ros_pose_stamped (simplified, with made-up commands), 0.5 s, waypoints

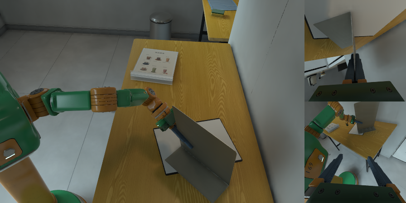R 334 -39 266, -6 83 -56, 96 -11 -26, 80. L 413 527 105, 83 19 -52, -4 96 28, 1. Camera 707 87 813, -54 47 -70, 65 76 1
right_pose: {position: {x: 0.3339, y: -0.0385, z: 0.2661}, orientation: {x: -0.700, y: -0.540, z: -0.260, w: 0.390}}
right_gripper: {position: 0.0800}
left_pose: {position: {x: 0.4134, y: 0.5267, z: 0.1045}, orientation: {x: 0.047, y: 0.870, z: 0.134, w: 0.472}}
left_gripper: {position: 0.0008}

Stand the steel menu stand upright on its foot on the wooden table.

right_pose: {position: {x: 0.3335, y: -0.0390, z: 0.2662}, orientation: {x: -0.699, y: -0.540, z: -0.260, w: 0.390}}
left_pose: {position: {x: 0.4134, y: 0.5257, z: 0.1045}, orientation: {x: 0.047, y: 0.869, z: 0.134, w: 0.474}}
left_gripper: {position: 0.0502}
